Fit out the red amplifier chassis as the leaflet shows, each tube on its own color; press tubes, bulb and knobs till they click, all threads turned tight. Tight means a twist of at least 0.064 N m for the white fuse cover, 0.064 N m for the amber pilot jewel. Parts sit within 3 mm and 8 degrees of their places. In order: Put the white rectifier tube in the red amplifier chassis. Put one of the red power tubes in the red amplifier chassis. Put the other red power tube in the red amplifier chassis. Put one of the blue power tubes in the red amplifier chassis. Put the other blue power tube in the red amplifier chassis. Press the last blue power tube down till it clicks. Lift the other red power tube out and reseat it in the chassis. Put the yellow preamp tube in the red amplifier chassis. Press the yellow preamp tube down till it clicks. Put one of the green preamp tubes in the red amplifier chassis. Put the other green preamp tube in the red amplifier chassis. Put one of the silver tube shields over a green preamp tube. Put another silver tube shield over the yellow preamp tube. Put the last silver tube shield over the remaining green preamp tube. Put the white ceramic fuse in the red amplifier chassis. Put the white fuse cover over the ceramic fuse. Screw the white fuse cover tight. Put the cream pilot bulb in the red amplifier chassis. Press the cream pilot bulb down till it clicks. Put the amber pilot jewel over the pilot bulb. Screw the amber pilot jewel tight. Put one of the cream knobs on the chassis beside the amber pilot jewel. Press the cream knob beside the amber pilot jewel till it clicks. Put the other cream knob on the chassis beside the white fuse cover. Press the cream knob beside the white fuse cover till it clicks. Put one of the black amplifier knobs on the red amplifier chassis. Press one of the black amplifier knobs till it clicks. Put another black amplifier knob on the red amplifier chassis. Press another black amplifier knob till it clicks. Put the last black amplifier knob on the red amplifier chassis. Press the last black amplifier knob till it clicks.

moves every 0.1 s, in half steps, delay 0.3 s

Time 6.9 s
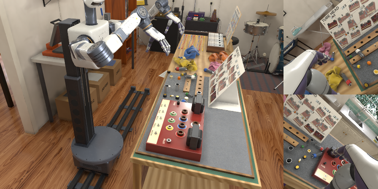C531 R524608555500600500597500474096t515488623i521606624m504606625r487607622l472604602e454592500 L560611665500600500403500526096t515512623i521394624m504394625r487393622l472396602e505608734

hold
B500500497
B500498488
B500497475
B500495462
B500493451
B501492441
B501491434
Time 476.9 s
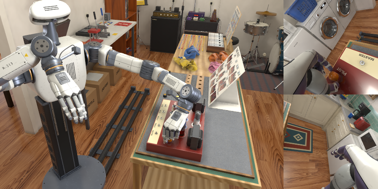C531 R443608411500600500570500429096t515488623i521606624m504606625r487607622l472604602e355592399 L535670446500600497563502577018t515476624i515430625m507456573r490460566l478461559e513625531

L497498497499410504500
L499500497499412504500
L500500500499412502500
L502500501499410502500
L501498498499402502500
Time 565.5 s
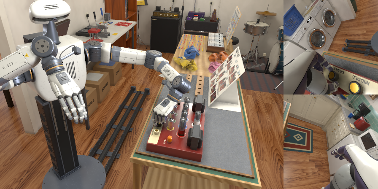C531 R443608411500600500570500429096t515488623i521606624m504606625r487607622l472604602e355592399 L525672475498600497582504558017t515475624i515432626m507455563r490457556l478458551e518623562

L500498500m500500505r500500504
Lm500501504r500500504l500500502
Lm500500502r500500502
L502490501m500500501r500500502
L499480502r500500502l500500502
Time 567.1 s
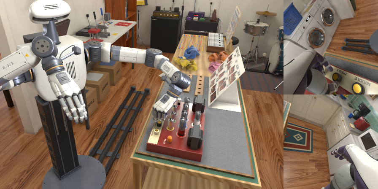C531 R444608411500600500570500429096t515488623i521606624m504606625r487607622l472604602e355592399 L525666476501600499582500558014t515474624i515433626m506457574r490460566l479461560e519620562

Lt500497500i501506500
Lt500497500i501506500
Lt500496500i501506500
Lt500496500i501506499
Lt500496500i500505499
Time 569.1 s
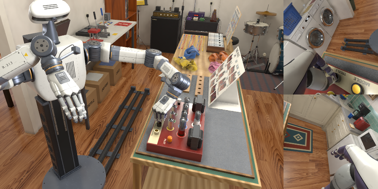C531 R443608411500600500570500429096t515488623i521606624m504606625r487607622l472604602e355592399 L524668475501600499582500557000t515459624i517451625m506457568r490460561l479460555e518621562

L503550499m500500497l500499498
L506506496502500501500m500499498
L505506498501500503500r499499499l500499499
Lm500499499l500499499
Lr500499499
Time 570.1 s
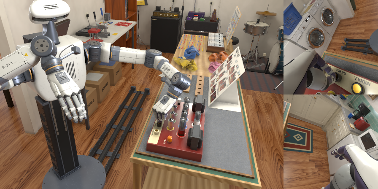C531 R443608411500600500570500429096t515488623i521606624m504606625r487607622l472604602e355592399 L525667475501600499582500558000t514459624i517450625m506455563r490458556l478458551e518621562

L490436503t501522500i498473501m500500508r500502508l501502507
L482418508t500523501i498474501m500500505r500501505l501501505
L471410511m500500502e503460516
L463410514t500506500i500495499m500500502r500500502l500500502
L453414517502500501500m500501504
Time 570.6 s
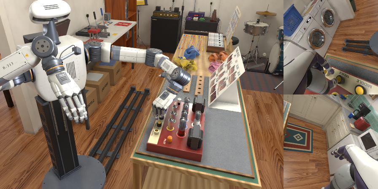C531 R444608411500600500570500429096t515488623i521606624m504606625r487607622l472604602e355592399 L524659476500600499582500557013t515473624i515433626m506456570r490459562l479461556e519619562

R500500500 L448422522r500500502l500500502
L443442522r500500502
L443462524
L453488519
L465506515
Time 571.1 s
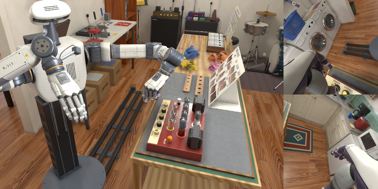C531 R443608411500600500570500429096t515488623i521606624m504606625r487607622l472604602e355593399 L513638480501600500582500558028t515483624i515423625m506457574r490459565l479461559e519611567

L483512507
L493506502
hold
hold
hold
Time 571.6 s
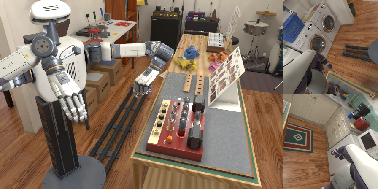C531 R443608411500600500570500429096t515488623i521606624m504606625r487607622l472604602e355593399 L503636484501600500582500558028t515483624i515423625m506457575r490459566l479461560e518610572

hold
hold
hold
hold
hold
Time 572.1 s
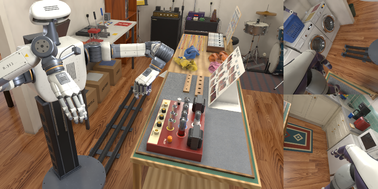C531 R443608411500600500570500429096t515488623i521606624m504606625r487607622l472604602e355593399 L503636484500600500582500557028t515483624i515423625m506457575r490459566l479461560e518610572

hold
hold
hold
hold
hold
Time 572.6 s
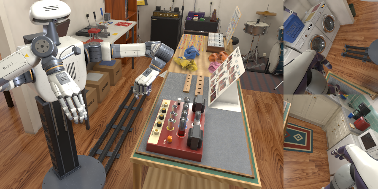C531 R443608411500600500570500429096t515488623i521606624m504606625r487607622l472604602e355593399 L503636484500600500582500557028t515483624i515423625m506457575r490459566l479461560e518610572

done
